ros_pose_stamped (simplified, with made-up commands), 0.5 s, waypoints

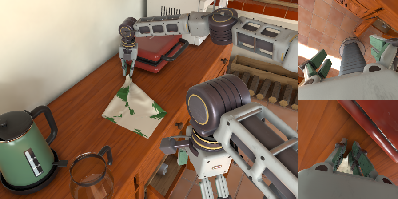R 512 -848 30, 5 -9 -99, -94 34 -8, 18. L 505 -56 244, 0 0 -100, 0 -100 0, 112. Camera 684 208 732, -20 -74 -64, -97 25 0
right_pose: {position: {x: 0.5121, y: -0.8482, z: 0.0302}, orientation: {x: 0.574, y: -0.817, z: 0.051, w: 0.007}}
right_gripper: {position: 0.0182}
left_pose: {position: {x: 0.5050, y: -0.0559, z: 0.2443}, orientation: {x: -1.000, y: -0.001, z: 0.001, w: 0.001}}
left_gripper: {position: 0.1120}

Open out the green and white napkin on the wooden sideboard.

right_pose: {position: {x: 0.5121, y: -0.8472, z: 0.0557}, orientation: {x: 0.574, y: -0.817, z: 0.054, w: 0.011}}
right_gripper: {position: 0.0294}
left_pose: {position: {x: 0.5050, y: -0.0557, z: 0.2442}, orientation: {x: -1.000, y: -0.001, z: 0.001, w: 0.001}}
